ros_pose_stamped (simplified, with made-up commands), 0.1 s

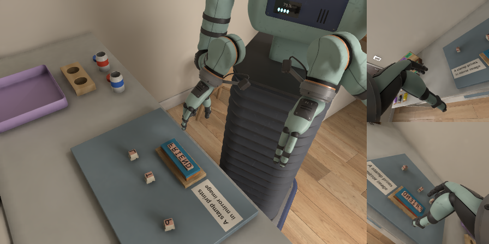R 361 -142 178, 0 0 -100, 92 -39 0, 45, tips 13 0 105, 13 79 105, 5 37 62. L 392 100 260, 0 0 -100, -100 0 0, 81, tips 13 10 103, 18 -89 104, 3 -90 105. Base. Camera 843 122 735, -59 -37 -71, -53 85 0
right_pose: {position: {x: 0.3608, y: -0.1423, z: 0.1784}, orientation: {x: 0.835, y: 0.551, z: 0.000, w: 0.002}}
right_gripper: {position: 0.0451}
right_thumb: {thumb_x: 0.0128, thumb_y: 0.0000, thumb_z: 0.1047}
right_index: {index_x: 0.0126, index_y: 0.0787, index_z: 0.1054}
right_middle: {middle_x: 0.0052, middle_y: 0.0367, middle_z: 0.0624}
left_pose: {position: {x: 0.3923, y: 0.0998, z: 0.2604}, orientation: {x: 0.707, y: -0.707, z: -0.001, w: 0.001}}
left_gripper: {position: 0.0806}
left_thumb: {thumb_x: 0.0128, thumb_y: 0.0103, thumb_z: 0.1033}
left_index: {index_x: 0.0178, index_y: -0.0890, index_z: 0.1043}
left_middle: {middle_x: 0.0034, middle_y: -0.0895, middle_z: 0.1053}
base: {forward: 0.0000, left: 0.0000, turn_left: 0.000}

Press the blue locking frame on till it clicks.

finished: true
